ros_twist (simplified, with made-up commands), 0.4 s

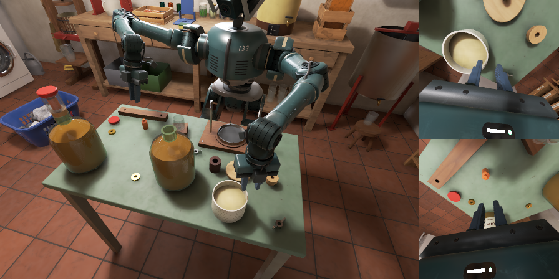R 429 -297 931, 23 -5 -97, 22 97 1, 20. L 622 245 878, -1 0 -100, -46 89 0, 30. Base. Camera 995 253 1400, -68 -26 -69, -37 93 2

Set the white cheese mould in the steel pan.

right_twist: {linear: {x: 0.072, y: -0.145, z: -0.009}, angular: {x: -0.01, y: -0.01, z: 0.02}}
right_gripper: {position: 0.020}
left_twist: {linear: {x: 0.000, y: 0.000, z: 0.000}, angular: {x: 0.00, y: 0.00, z: 0.00}}
left_gripper: {position: 0.030}
cmd_vel: {linear: {x: 0.000, y: 0.000}, angular: {z: 0.000}}
